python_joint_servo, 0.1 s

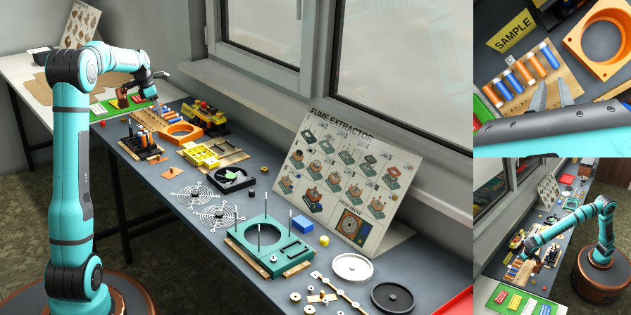R joints -63 17 93 -19 64 -103, 466 666 65, 30 -3 -95, -10 -99 0, 23. Base. Camera 180 -1197 894, 27 83 -49, 95 -32 -2
arm.servo_j([-1.106, 0.305, 1.629, -0.324, 1.115, -1.804])
arm.gripper.move(0.023)
base.move(0.000, 0.000, 0.000)

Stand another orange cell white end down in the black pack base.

arm.servo_j([-1.083, 0.305, 1.644, -0.283, 0.995, -2.158])
